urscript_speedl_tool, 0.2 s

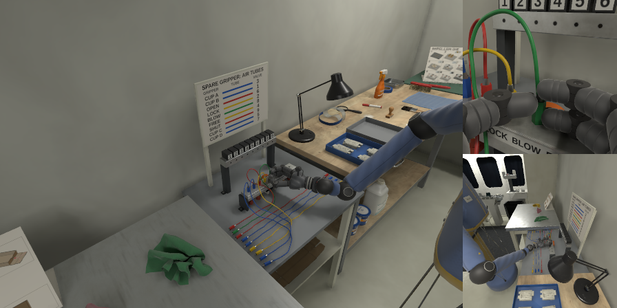R 135 830 1073, -89 2 45, 45 -1 89, 1, tips 0 -14 159, 15 6 161, -15 13 161. Base. Camera 941, -4 54 84, 100 7 0

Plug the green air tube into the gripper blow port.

speedl(in_tool([0.005, -0.002, -0.006, 0.00, 0.00, 0.00]), a=5)
rq_move(242)
set_thumb([0.000, -0.070, 0.030])
set_index([0.000, 0.086, 0.020])
set_middle([0.000, 0.061, 0.020])
set_base([0.000, 0.000, 0.00])
